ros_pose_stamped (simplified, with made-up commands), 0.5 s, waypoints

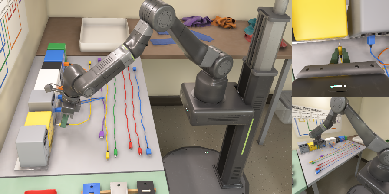R 720 211 848, 27 -1 -96, 0 -100 0, 12. Base. Camera 564 1259 1689, -13 -82 -56, -99 11 6
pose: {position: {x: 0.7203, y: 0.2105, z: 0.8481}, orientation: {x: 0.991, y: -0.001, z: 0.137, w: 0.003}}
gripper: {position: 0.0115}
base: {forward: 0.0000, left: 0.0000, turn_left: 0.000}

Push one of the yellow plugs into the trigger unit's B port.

pose: {position: {x: 0.7303, y: 0.2108, z: 0.8481}, orientation: {x: 0.991, y: -0.001, z: 0.134, w: 0.000}}
gripper: {position: 0.0000}
base: {forward: -0.0001, left: 0.0001, turn_left: 0.000}
